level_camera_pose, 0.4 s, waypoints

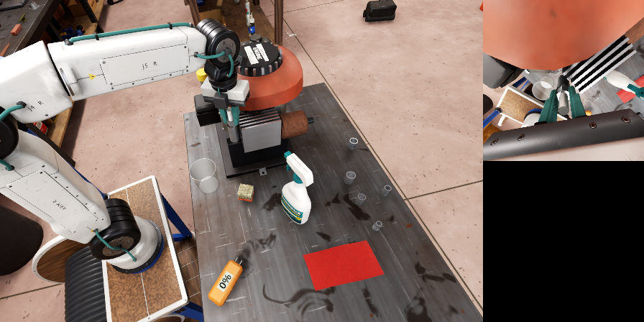R -82 497 512, 0 100 0, 95 0 -30, 21. Camera 795, -9 81 59, 99 11 0
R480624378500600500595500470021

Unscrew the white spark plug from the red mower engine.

R480624378500600500598500521000
